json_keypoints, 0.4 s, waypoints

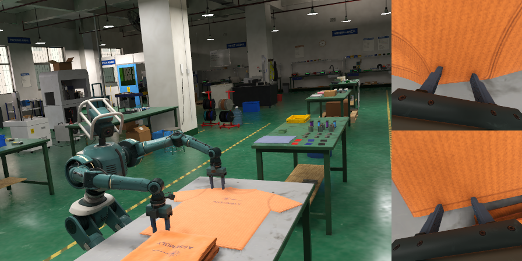R 603 -318 825, 0 0 -100, 100 -1 0, 60. L 597 312 817, 0 1 -100, -100 0 0, 61. Base. Camera 1489 -1554 1512, -47 87 -16, 88 46 -9
{"right": {"points": [603.4, -318.1, 944.7, 563.1, -317.3, 824.8, 643.4, -318.1, 824.7]}, "left": {"points": [597.1, 311.2, 937.0, 556.5, 312.0, 817.0, 637.4, 312.1, 817.0]}, "base": [0.0, 0.0, 0.000]}

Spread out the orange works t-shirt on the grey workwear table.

{"right": {"points": [604.4, -318.3, 937.5, 563.1, -317.4, 818.0, 643.4, -318.0, 817.1]}, "left": {"points": [596.8, 310.8, 930.6, 556.6, 311.9, 810.5, 637.6, 311.9, 810.7]}, "base": [0.2, -0.4, 0.000]}
